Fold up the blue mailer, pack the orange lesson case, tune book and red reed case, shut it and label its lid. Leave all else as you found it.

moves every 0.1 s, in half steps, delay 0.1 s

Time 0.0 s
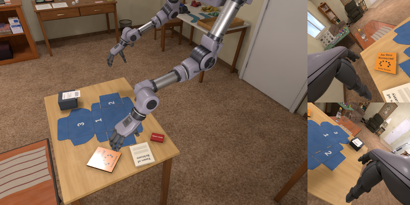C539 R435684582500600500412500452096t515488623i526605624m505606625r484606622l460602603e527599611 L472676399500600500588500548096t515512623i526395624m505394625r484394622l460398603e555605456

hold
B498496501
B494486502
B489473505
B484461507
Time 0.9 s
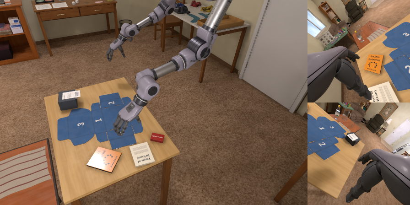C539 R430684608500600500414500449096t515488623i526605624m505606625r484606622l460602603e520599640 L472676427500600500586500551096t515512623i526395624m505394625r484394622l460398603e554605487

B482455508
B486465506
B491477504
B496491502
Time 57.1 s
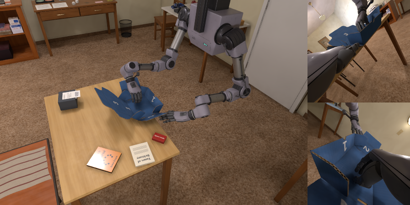C539 R475729534508599487553485416012t513533624i522560625m505560625r488561622l469561609e527686593 L535738490468595506593533483028t556396574i530360600m505346602r480356597l456378585e642694522

L477464524498518495500
L474474529500518496500i501495494
Rt497486502 L478486527501514498500i501494494
hold
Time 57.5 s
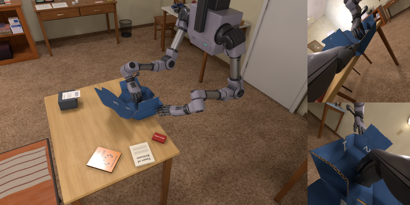C539 R474729534507599487553485416011t514534625i522560625m505560625r488561622l469561609e527686593 L529732495472596509591529472029t556396574i530357597m505346602r480355597l456378585e633697524

Rt497486502 L515502490500500500500
L540506461501494498500
Rt498486502 L565508449499492497500
Rt498485502 L580506460498494499500
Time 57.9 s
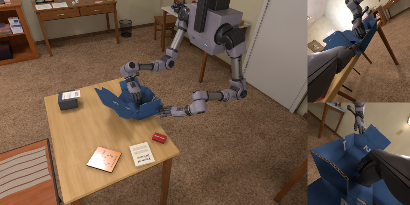C539 R474729534508599487553485416011t515534624i522560625m505560625r488561622l469561609e527686593 L536732488472596508592529475031t556396574i531354594m505346602r480355597l456378585e643692514

L588500485499498497500i500501501
L593494510498502495500i500502502
L578474516498506495500i500502502
L547446506498512492500
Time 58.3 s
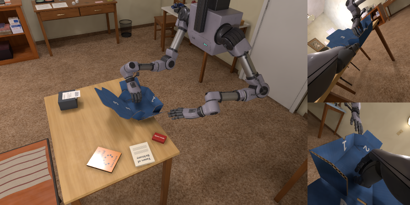C539 R474729534508599487553485416011t514534624i522560625m505560625r488561622l469561609e527686593 L555730488475597507593526474030t556396574i530356596m505346602r480355597l456378585e665675501

L520428493498516492500i500501501
Rt499486503 L505428487498516492500
Rt499487503 L501430487498516492500
L480440487498520492500
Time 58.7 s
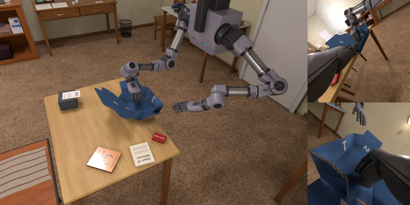C539 R474729534507599487553485416011t515534624i522560625m505560625r488561622l469561609e527686593 L557714486482598508591520462029t556396574i530357597m505346602r480355597l456378585e666651475

L458450486496526491500
L443456491495528493500
L441456495495530493500
L439456491495530493500
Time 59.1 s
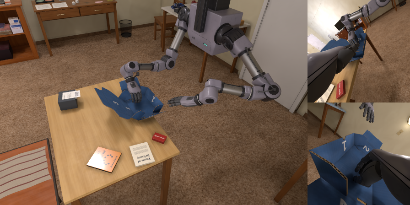C539 R474729534507599487553485416011t515534624i522560625m505560625r488561622l469561609e527686593 L546704483489599507582513444029t556396574i530357597m505346602r480355597l456378585e649668476

Rt499486502 L439458491495528493500
L462472495497518494500
L489490499
hold
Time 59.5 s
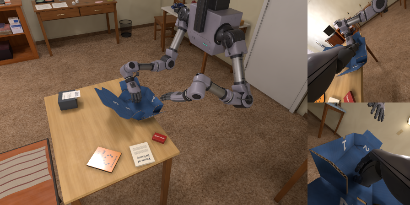C539 R474729534507599487553485416010t516535624i522560625m505560625r488561622l469561609e527686593 L536697482493600506573509433029t556396574i530357597m505346602r480355597l456378585e629681480

L504502500500500500500
Rt498487502
R509522505 L503502502
R509506505 L493512508503502499500
R509484505 L480522516504506497500
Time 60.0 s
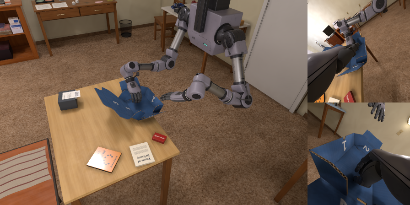C539 R474729534508599487553485416012t514533624i522560625m505560625r488561622l469561609e527686593 L537698482493600506573509432029t556396574i530357597m505346602r480355597l456378585e626683482

R503464506 L470526525504508497500
R497448505t501501500i500502500m500501501r500501500l500502500 L466526524505508498500
R493432505497504498500t502505499i501505500m500505501r500505500l499505500 L466526520505508498500
R486422513493506496500t502503498i501508500m500508500r499508500l498507500 L469524519503506499500
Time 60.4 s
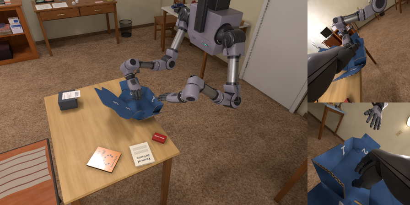C539 R475720535508599487552484416023t514523626i522561625m505561625r488561622l469562610e527686593 L530703487495599511569511429029t556396574i530357597m505346602r480355597l456378585e612691494

R473428524489504496500l499506500 L468526524503506499500
R456442530486498497500 L468528525505508498500
R437462531481492501500 L466526524505508498500
R421480531476488502500 L466526520505508498500
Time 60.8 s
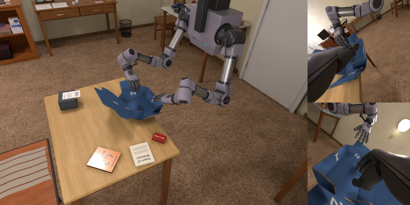C539 R470707539510597479551477417028t515525624i522568625m505568625r487569622l467569610e520685599 L524708491497599514566512426029t556396574i530357597m505346602r480355597l456378585e604694501

R415490533473486503500 L468526521503508499500
R415494533473486503500 L468526524503508499500
R446510515483490502500 L468526524505506498500
R481530494 L468526521505506498500
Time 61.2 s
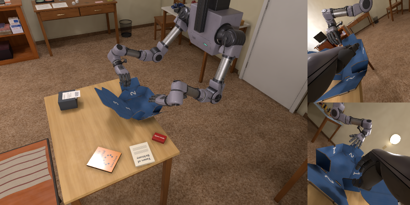C539 R450704546511592461560463429028t515525624i522568626m505569625r487569622l467569610e500675609 L516715497499598518561515422029t556396574i530357597m505346602r480355597l456378585e591695511

R507544479 L471526518504508497500
R510546478 L473526519503508499500
R505542482 L481516514503504499500
R504540484 L490506506
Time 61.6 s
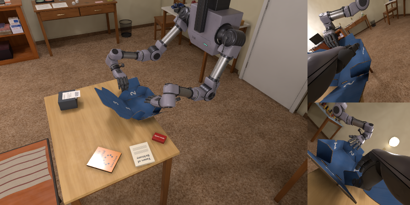C539 R450712542512591460561462430028t515525624i522568626m505569625r487569622l467569610e501675606 L510720501501598521557516420029t556396574i530357597m505346602r480355597l456378585e585694514

R505528487
hold
R500502500
Rt500501500i500498500m500499500r500498500l500499500
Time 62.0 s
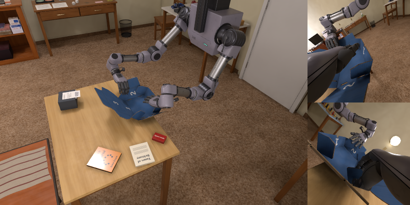C539 R451717540511591460561462430028t515525624i522568626m505569625r487569622l467569610e501674604 L509720501502598521557516419029t556396574i530357597m505346602r480355597l456378585e583693515

Rt500505500i500495500m500496500r500494500l501495500
Ri499494500m500495500
Rt500504500i499494500m500495500r501494500l501495500
Rt500504500i499494500m500495500r501494500l501494500
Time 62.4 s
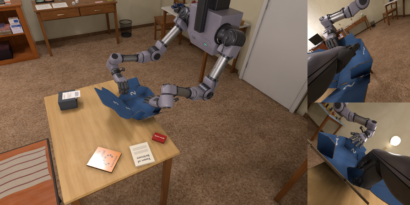C539 R451717540511591460561462430019t515529624i522563626m505564625r488564622l468565610e501674604 L509720502502598521557516419029t556396574i530357597m505346602r480355597l456378585e583693515

Ri499494500m500495500r501494500l501494500
Rt500503500i499494500m500495500r501494499l501494500
Rt500504500i499494499m500495500r501494499l501494500
Rt500504500i499494499m500495500r501494500l501494500
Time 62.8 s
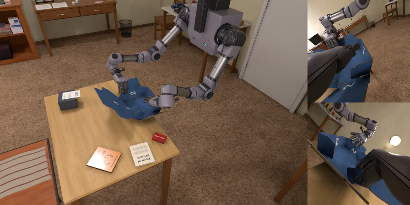C539 R451717540511591460561462430009t515533624i521556626m505558625r488556622l470557610e501674604 L509720502502598521557516419029t556396574i530357597m505346602r480355597l456378585e584693515

Rt500504500m500495500
Rt500504500m500495500r500499500
Rt501508498i500497499m500499499r500497499l501497500
Rt502519492i499491496m500497497r500496498
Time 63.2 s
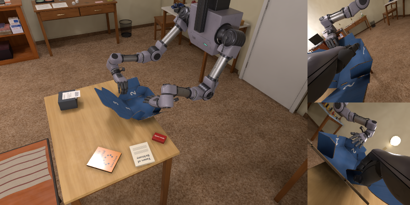C539 R451717540511591460561462430001t515536625i521551625m505552626r489553622l471552610e501674604 L509720502502598521557516419029t556396574i530357597m505346602r480355597l456378585e584693515

Rt503529486i499486493m500494496r500494497
Rt503527487i499485493
Rt503526488i499483492m500493497l500498500
Ri499482492r500496498
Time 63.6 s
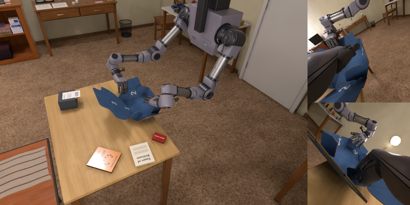C539 R451717540511591460561462430000t515540623i521552625m505552624r489551621l471550610e501674604 L509720502502598521557516419029t556396574i530357597m505346602r480355597l456378585e584693515

hold
hold
hold
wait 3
R507500504503508504500
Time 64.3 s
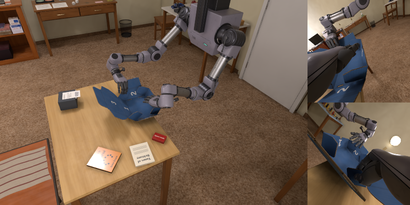C539 R451717540511591460561462430000t515539623i521551625m505552624r489551621l472548610e501674604 L509720502502598521557516419029t556396574i530357597m505346602r480355597l456378585e584693515

R514500508506516506500
R520502509509514505500
R519504504509506505500
R518506501509502505500i499482491r500498499
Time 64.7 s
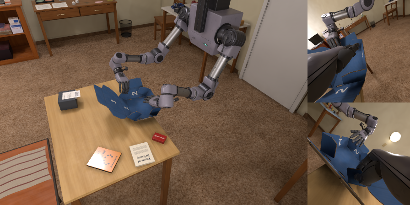C539 R453718541505593463556467424000t515539623i521551625m505552624r489551621l472548610e508680607 L509720502502598521557517419029t556396574i530357597m505346602r480355597l456378585e584693515

R520508502509504505500
R522510505506506515500
R525514505501506523500
R524516506495504529500
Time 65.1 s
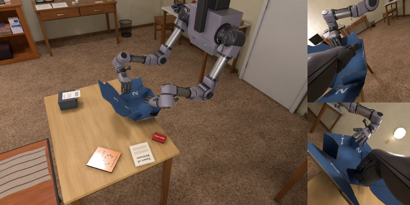C539 R456718542497595468556475421000t515539623i521551625m505551624r489551621l472548610e515685606 L509720501502598521557517419029t556396574i530357597m505346602r480355597l456378585e584693515

R523518508492504530500
R521520507492502530500 L502500501
R518522508492502530500
R517526507491502532500
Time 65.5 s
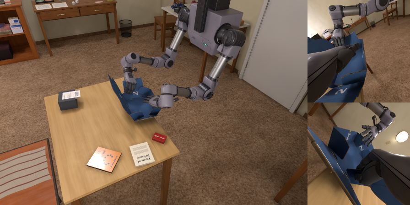C539 R460720543472588463558485420000t515539623i521551625m505551624r489551621l472548610e532693610 L509720502502598521557517419029t556396574i530357597m505346602r480355597l456378585e584693515

R515528506492502530500
R509524505497502517500
R502516501500502504500t505526488i498481491m500495498
hold
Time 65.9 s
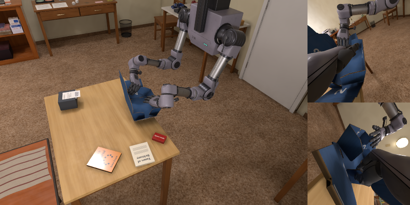C539 R463723544456580459559491420000t514539623i521551625m505552624r489552621l472548610e540696611 L509720502502598521557516419029t556396574i530357597m505346602r480355597l456378585e584693515

hold
hold
hold
L489514487502510501500
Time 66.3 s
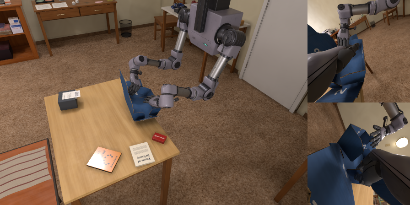C539 R462723544456580459558491419000t515539623i521551625m505552624r489552621l472548610e540696611 L509720502502598521557516419029t556396574i530357597m505346602r480355597l456378585e584693515

L477528471500518500500
L472530464499520502500
L475530468499520502500
L485530482500512500500
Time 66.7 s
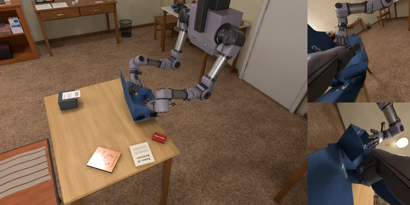C539 R462723544456580459558491419000t515539623i521551625m505552624r489552621l472548610e540696611 L505725497503598521548517414029t556396574i530357597m505346602r480355597l456378585e577689510

Ri498480490r500498499 L491528495
L487522502
L477512501
L470510500
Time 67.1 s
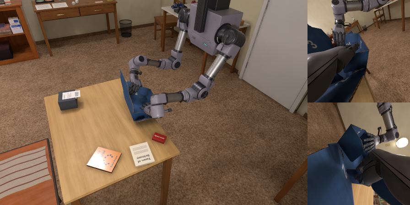C539 R462723544456580459558491419000t515539623i521551625m505552624r489552621l472548610e540696611 L501731494505598522543517411029t556396574i530357597m505346602r480355597l456378585e570685507

L471514502
L475518504
L476520505
L486520508
